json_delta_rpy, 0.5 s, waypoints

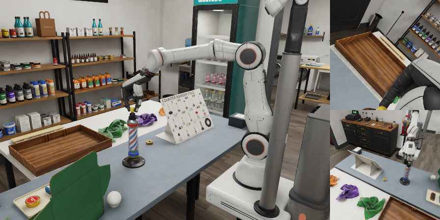R 649 165 308, -1 1 -100, 97 25 -1, 7, tips 22 47 176, 23 86 178, 10 64 89, -15 61 79, -31 59 72. Base. Camera -293 992 714, 63 -71 -32, -75 -66 1

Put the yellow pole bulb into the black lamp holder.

{"arm": {"position": {"x": -1.9, "y": -0.3, "z": -2.0}, "rotation": {"roll": -0.5, "pitch": 0.4, "yaw": -32.3}, "grip": 0.00, "thumb": {"thumb_x": 0.8, "thumb_y": 10.2, "thumb_z": -2.8}, "index": {"index_x": 1.4, "index_y": -10.3, "index_z": -3.1}, "middle": {"middle_x": 0.0, "middle_y": 0.0, "middle_z": -0.1}, "ring": {"ring_x": -0.2, "ring_y": -0.2, "ring_z": 0.1}, "little": {"little_x": 0.6, "little_y": -0.1, "little_z": -0.1}}, "base": {"forward": 0.0, "left": -0.1, "turn_left": 0.0}}
